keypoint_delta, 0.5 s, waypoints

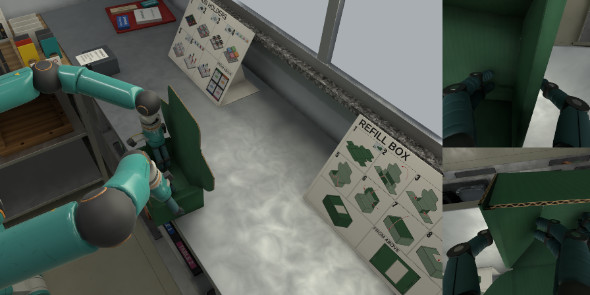R -136 895 657, 29 93 24, -50 -7 87, 60, tips 0 -39 145, 12 40 147, -12 38 147. L -213 927 851, -2 100 2, -54 -3 84, 72, tips 0 45 145, 12 -44 147, -12 -44 147. Base. Camera 948, 0 72 70, 100 0 0

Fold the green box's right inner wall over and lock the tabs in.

R504508497492498515509500484t500509499i500490499m500492499 L501509500498497500494501508t500500500i500503500m500498501
